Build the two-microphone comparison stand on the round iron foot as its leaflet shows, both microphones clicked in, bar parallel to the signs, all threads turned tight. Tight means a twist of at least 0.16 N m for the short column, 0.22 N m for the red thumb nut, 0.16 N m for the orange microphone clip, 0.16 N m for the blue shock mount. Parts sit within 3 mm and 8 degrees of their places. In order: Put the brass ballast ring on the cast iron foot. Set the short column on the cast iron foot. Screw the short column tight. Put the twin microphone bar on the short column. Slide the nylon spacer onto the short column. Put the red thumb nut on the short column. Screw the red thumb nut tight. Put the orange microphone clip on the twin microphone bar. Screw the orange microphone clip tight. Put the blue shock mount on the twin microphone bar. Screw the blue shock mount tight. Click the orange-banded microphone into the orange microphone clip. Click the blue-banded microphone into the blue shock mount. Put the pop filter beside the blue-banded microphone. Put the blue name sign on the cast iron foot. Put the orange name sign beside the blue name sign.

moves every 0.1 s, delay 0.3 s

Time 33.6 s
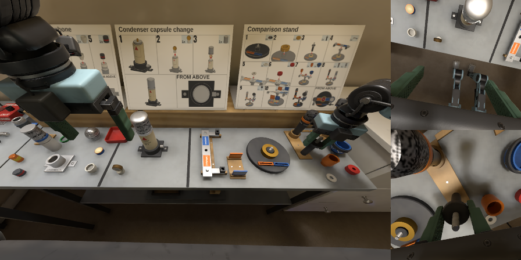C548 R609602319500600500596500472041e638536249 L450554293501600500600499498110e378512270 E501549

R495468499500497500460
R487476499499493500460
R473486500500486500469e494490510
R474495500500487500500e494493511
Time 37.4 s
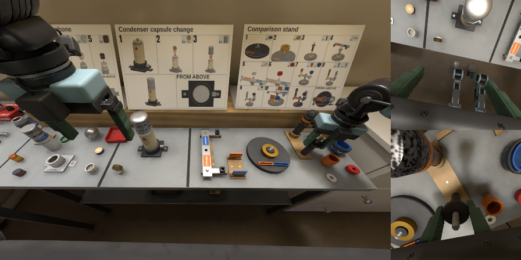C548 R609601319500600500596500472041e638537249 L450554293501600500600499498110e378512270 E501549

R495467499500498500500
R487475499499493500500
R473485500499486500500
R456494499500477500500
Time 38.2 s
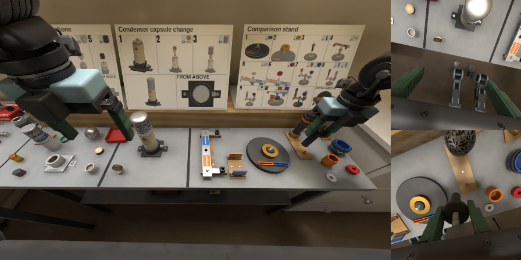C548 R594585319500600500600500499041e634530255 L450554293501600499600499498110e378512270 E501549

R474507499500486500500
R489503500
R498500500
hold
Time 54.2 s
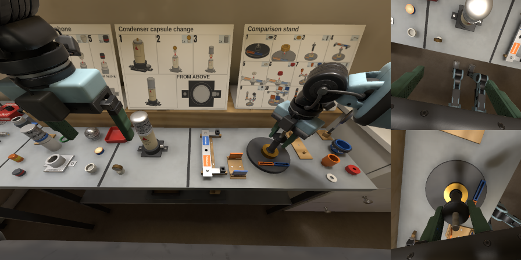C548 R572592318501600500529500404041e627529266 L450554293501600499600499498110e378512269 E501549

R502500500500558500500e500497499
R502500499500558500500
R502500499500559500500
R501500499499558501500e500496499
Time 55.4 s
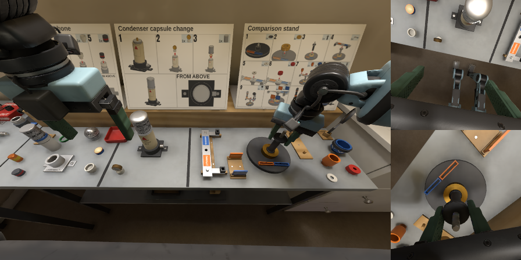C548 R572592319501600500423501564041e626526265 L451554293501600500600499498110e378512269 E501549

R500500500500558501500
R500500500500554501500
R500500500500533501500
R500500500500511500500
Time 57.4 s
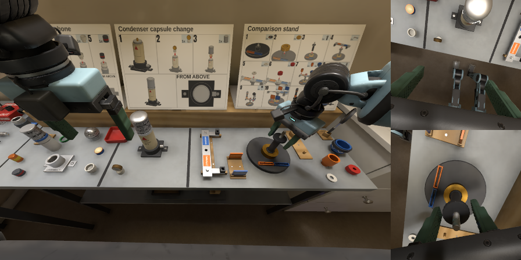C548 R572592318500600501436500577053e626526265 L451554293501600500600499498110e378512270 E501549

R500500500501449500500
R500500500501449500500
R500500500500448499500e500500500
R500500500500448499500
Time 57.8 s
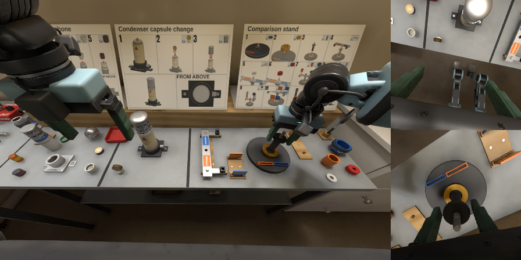C548 R572593319500600501400500508053e627527265 L451554293501600500600499498110e378512270 E501549

R500500500500448500500
R500500500500448500500
R500500500501452500494e500500500
R500500500501470500500
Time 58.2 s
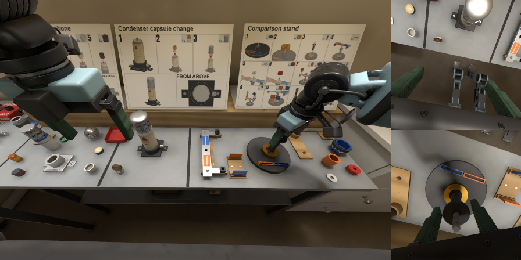C548 R572592318500600500424500435053e627528265 L450554293501600499600499498110e378511269 E501549

R500500500500490500494
hold
R500500500500500500494
hold
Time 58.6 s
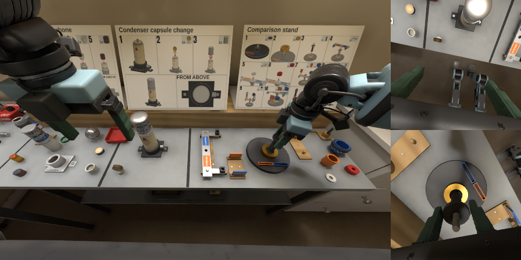C548 R572593319500600500461500408043e627529265 L451554293501600499600499498110e378512270 E501549

R500500500500504500500
R500500500500522500500
R500500500500541500494
R500500500500550500500e499496500
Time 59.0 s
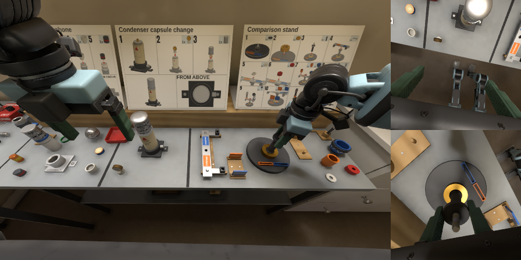C548 R572593319500600500461500408041e627529265 L450554293501600499600499498110e378512270 E501549

R501500500499552500500
R501500500499552501500
R501500500500552501500
R501500500500552501500e499496500
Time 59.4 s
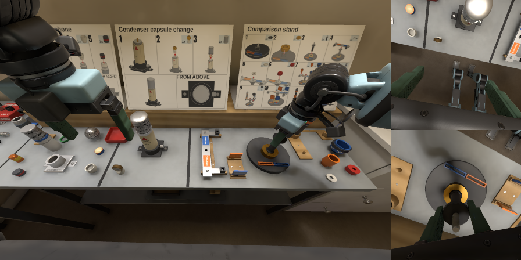C548 R572592318501600500410501456041e627527265 L450554293501600499600499498110e378512270 E501549

R501500500500552501500
R501500500500552502500
R501500500500553502500
R501500500500553502500e500497499
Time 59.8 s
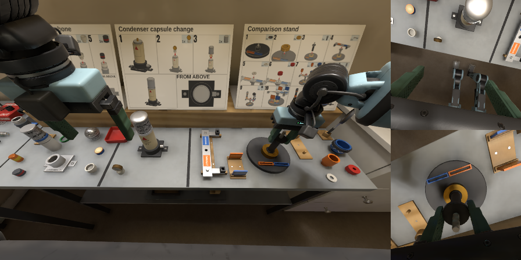C548 R572593318501600501403501524041e626527266 L451554293501600500600499498110e378512270 E501549

R502500501500553501500
R502500500499554500500
R501500499499554500500
R501500499499554501500e499497500
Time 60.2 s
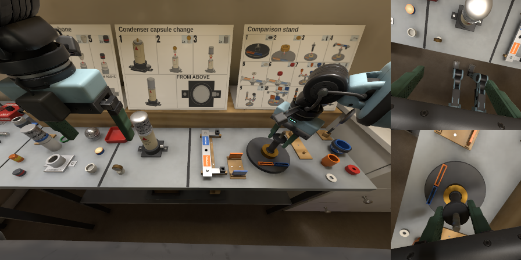C548 R572593319500600501456499590042e626526265 L451554293501600500600499498110e378512270 E501549

R501501500500550501500
R500501500500531500500
R500500500500513500500
hold
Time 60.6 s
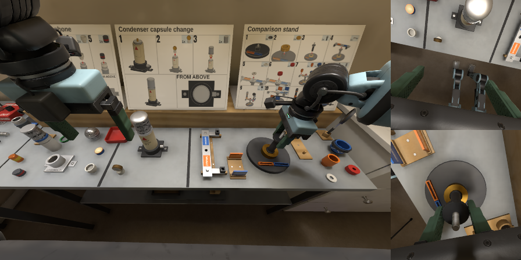C548 R572593318500600500531500595042e626525265 L450554293501600499600499498110e378512270 E501549

hold
R500500500500500500512
hold
hold
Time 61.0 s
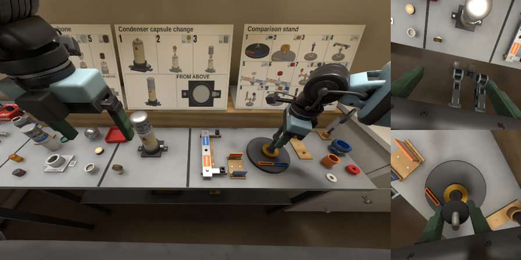C548 R572593318500600500541499591041e626525265 L450554293501600500600499498110e378512270 E501549

hold
R500500500500497500500
R500500500500481500500
R500500500500463500500e500500500
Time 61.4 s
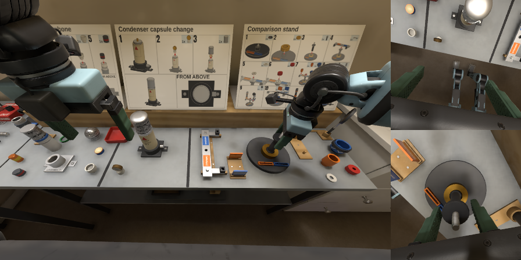C548 R572593318500600500541500591053e626525265 L450554293501600500600499498110e378512270 E501549

R500500500500455500500
R500500500501453499500
R501501500501453499500
R500500500500453500500e501500499
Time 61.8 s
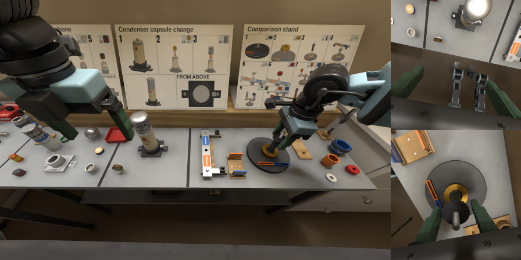C548 R572593318500600500504500600053e626526265 L451554293501600500600499498110e378512270 E501549

R500500500500453500500
R500500500500453499500
R500500500500453499500
R500500500501457500494e499498500
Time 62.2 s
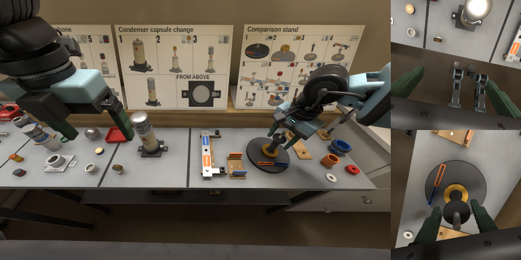C548 R572593319500600500430500572053e626527265 L450554293501600500600499498110e378512270 E501549

R500500500500473500500
R500499500500490500494
hold
R501500500500501500494
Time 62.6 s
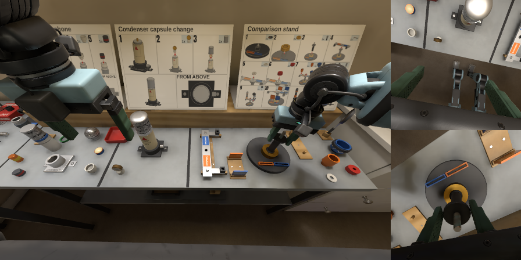C548 R572593318500600500402500521047e626526265 L450554293501600499600499498110e378512269 E501549

R501500500500501500500
R501500500500504500494
R501500500500521500500
R501500500500540500500
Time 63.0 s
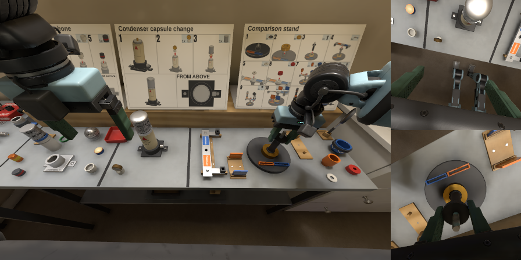C548 R572592318500600500402500519041e626526265 L450554293501600500600499498110e378511269 E501549

R501501500500547501500
R501501500500548501500
R501501500499549501500e500498500
R501501500499550501500
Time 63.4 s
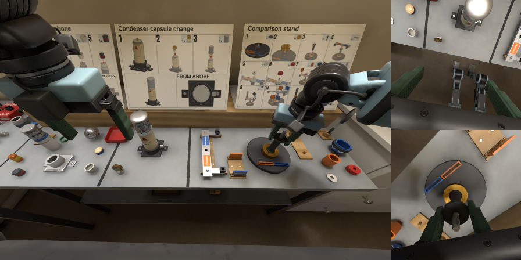C548 R572592318500600501421500561042e626527265 L451554293501600499600499498110e378511269 E501549

R501501500500550501500
R501500499500549500500e499497500
R501500499499548500500
R500500500499546500504
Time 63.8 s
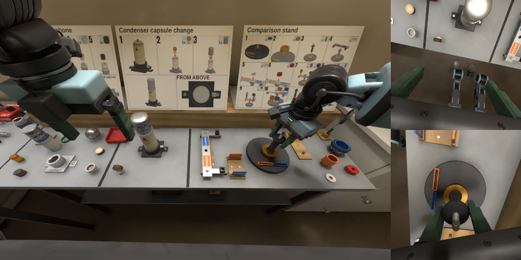C548 R572594319500600501473499596042e626527266 L451555293501600499600499498110e378512270 E501549

R500500500499529500500
R500500500
hold
hold
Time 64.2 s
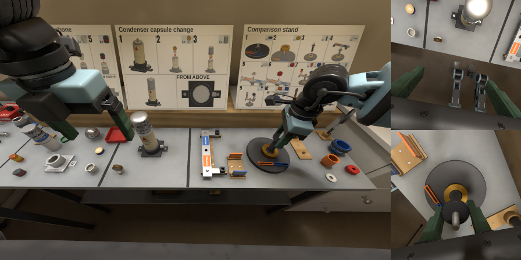C548 R572593319501600500540500592041e626526266 L450554293501600500600499498110e377512270 E501549

R500500500500501500504
hold
hold
R500500500500501500511
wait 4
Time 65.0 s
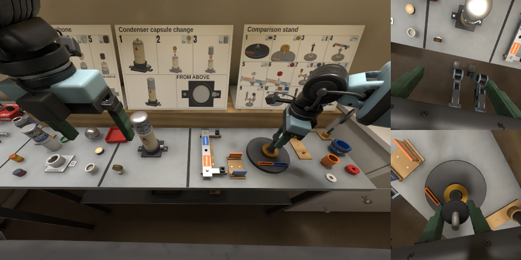C548 R572593318501600500541500591049e626526266 L450554293501600500600499498110e378512270 E501549

hold
R500500500501477500500e500497499
R500500500501454500500
R500500500500447500500
R500500500500451499500
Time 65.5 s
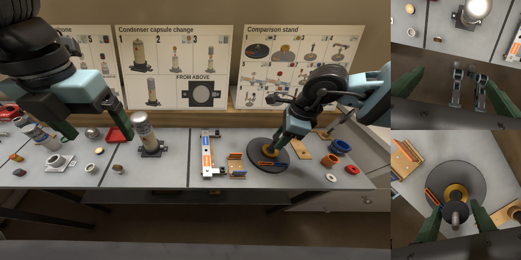C548 R572593318500600500529499596052e626526265 L450554293501600499600499498110e378512270 E501549

R500500500500469500500
R500500500500489500500
hold
R500500500500500500493
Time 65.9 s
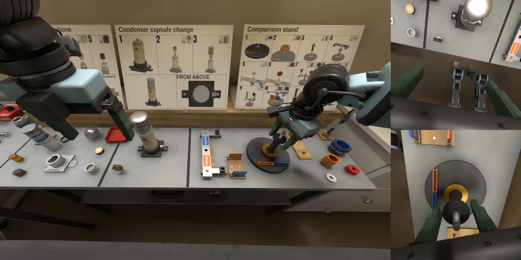C548 R572593318500600500466500594052e626527265 L450554293501600499600499498110e378512270 E501549

hold
R500500500500500500493
hold
R500500499500501500493
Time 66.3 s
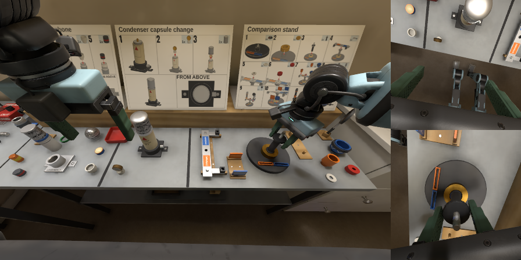C548 R572593319500600500462500592045e626527265 L450554293501600500600499498110e378512270 E501549

hold
R500500499500504500500
R500500499500523500500e499496500
R500500499499545500500
R501500499499554501504
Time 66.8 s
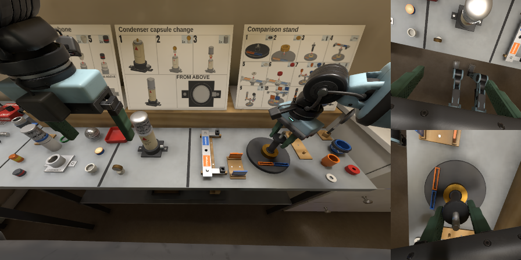C548 R572593319500600501463500593041e626527265 L450554293501600499600499498110e378512270 E501549

R501500500500552501500e500497499
R501500500501534500500
hold
R500500500500503500500
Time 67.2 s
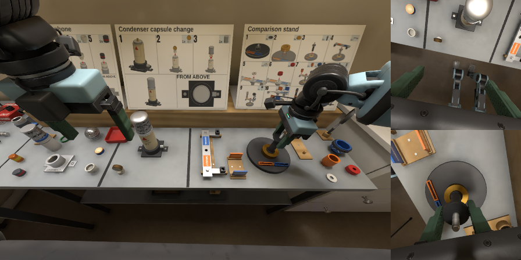C548 R572593318500600500531500595042e626525265 L450554293501600499600499498110e378512269 E501549

hold
R500500500500501500504
hold
hold
R500500500500501500511
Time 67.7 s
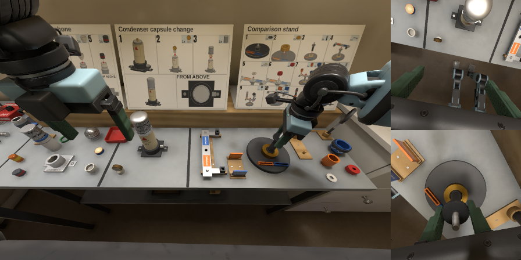C548 R572593318500600500541500591041e626525265 L450554293501600500600499498110e378512270 E501549

hold
hold
hold
hold
hold
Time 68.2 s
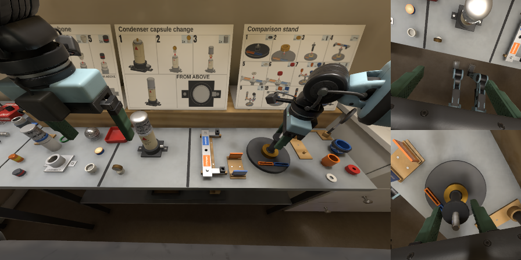C548 R572593318500600500542500591052e626525265 L450554293501600500600499498110e378512270 E501549

R500494500
R500486500
R500479500
R498476500500498500500
R490482500500490500500
R479492500500480500500
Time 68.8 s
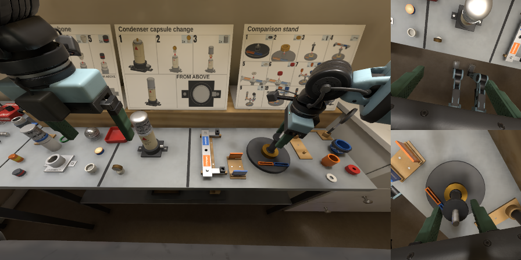C548 R572590319500600501542499591052e626524265 L450554293501600499600499498110e378512270 E501549

R465498501500468500500e481492519
R453500501500458499500
R447501500500453499500
R446504500500451500500
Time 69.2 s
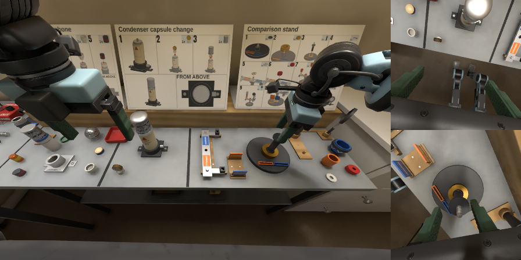C548 R566582319500600501521499598052e621520269 L450554293501600500600499498110e377512270 E501549

R447513501500451501500
R447524500500450500500e462511528
R447535500500450500500e457517528
R447541501500452501500e457522525
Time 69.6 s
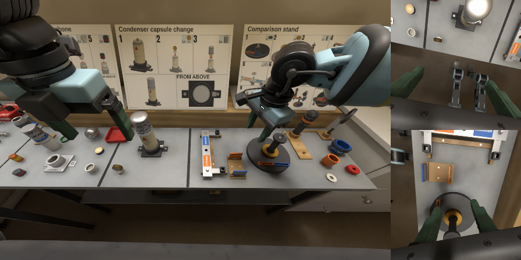C548 R546583319501600500460500591052e610520279 L451554293501600499600499498110e378512270 E501549

R453540501500457501500e459524520
R461533501501464501500e466521514
R476521500501477501500
R489510500501489500500
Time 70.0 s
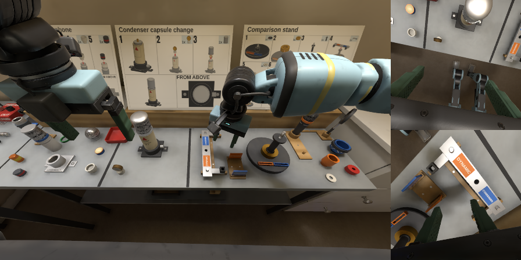C548 R520599319501600499405501531052e587530293 L450554293501600499600499498110e378512270 E501549

R497503501
hold
hold
hold
